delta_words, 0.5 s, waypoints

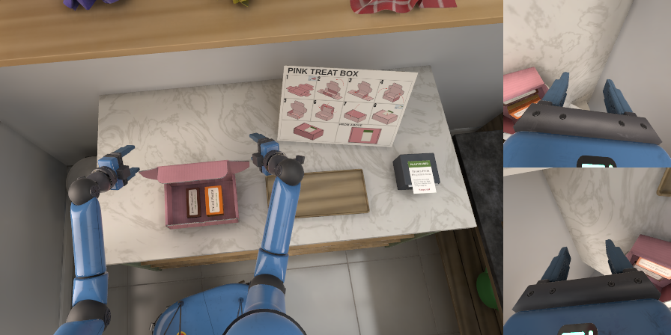R 8 1113 431, -40 70 59, 7 67 -74, 67. L -383 1112 392, 28 70 66, -8 -67 74, 65. Base. Camera 1292, 0 95 31, 100 0 0

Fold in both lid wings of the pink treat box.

R left 19 up 3 near 18 tipaway 6 tipleft 1 L right 23 up 3 near 14 tipaway 6 tipleft 1 B500500500
